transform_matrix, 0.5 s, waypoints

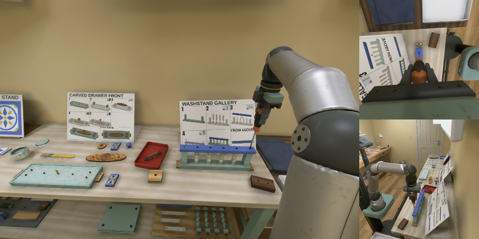R 534 -148 286, 1 0 -100, -100 -3 -1, 31. Camera 22 154 584, 86 3 -52, 4 -100 0
matrix: 0.027 -1.000 0.005 0.534 -1.000 -0.027 -0.003 -0.148 0.003 -0.005 -1.000 0.286; gripper: 0.031

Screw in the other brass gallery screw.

matrix: -0.034 -0.999 0.005 0.533 -0.999 0.034 0.005 -0.148 -0.005 -0.004 -1.000 0.293; gripper: 0.028
